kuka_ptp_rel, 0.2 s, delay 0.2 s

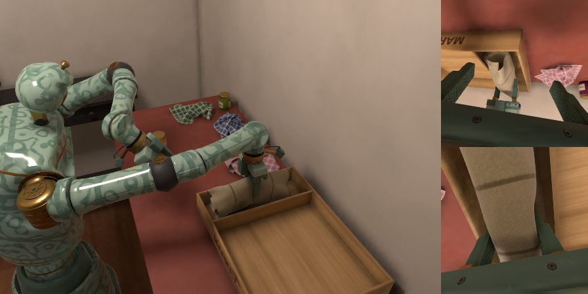R joints 115 14 -103 30 -115 114 -24, 704 -245 92, -1 -2 -100, 2 -100 2, 51. L joints 130 -8 -90 99 103 -98 121, 463 -161 176, 60 -23 -77, 35 94 0, 110. Torso joints 197. Base. Camera 308 -1020 906, 28 75 -60, 93 -35 -1

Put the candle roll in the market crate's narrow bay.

R: PTP_REL {A1 -0.40, A2 0.12, A3 0.12, A4 0.05, A5 0.03, A6 -0.47, A7 0.19}
R: GRIP(41.5)
